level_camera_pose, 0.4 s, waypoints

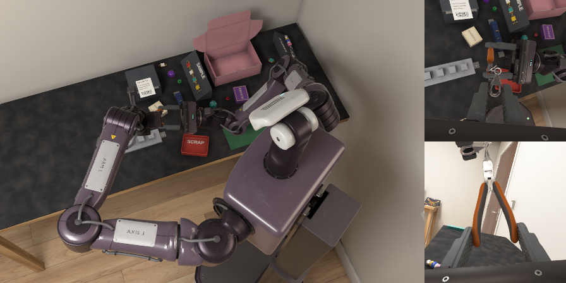R -151 1334 757, -95 -29 -15, -4 -34 94, 56. L -166 1225 684, 21 85 49, 97 -22 -3, 17. Base. Camera 1521, 2 90 45, 100 -2 0
R462834439405471485496466594056 L458806421521585549597478497017 B500500500

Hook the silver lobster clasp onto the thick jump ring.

R462834439405471485496467594047 L459807421506587548600491504013
